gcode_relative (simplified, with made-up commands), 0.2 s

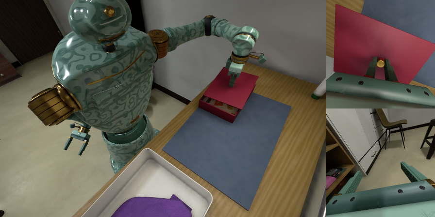R -132 -323 497, 36 -89 -28, -93 -36 -4, 110. L 463 394 850, 0 0 -100, 23 -97 0, 22. Base. Camera 657 -242 1367, -50 45 -74, 74 67 -9

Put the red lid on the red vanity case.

T2 G91 G1 X-2.3 Y-8.7 Z-10.0 A-0.4 B-0.3 C-2.4 S0.3
